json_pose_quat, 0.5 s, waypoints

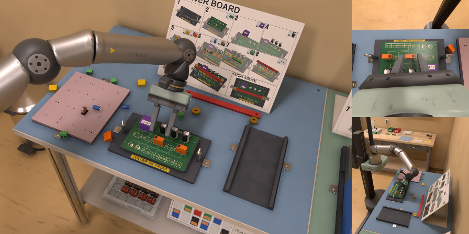R 500 -391 59, -61 -2 -80, -8 100 4, 37. Base. Camera -4 -616 760, 61 22 -76, 40 -91 6
{"arm": {"position": [0.500, -0.391, 0.059], "rotation": [0.320, 0.047, -0.946, -0.008], "gripper": 0.037}, "base": [0.000, 0.000, 0.000]}

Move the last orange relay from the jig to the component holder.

{"arm": {"position": [0.487, -0.350, 0.087], "rotation": [0.215, 0.353, -0.906, -0.090], "gripper": 0.042}}
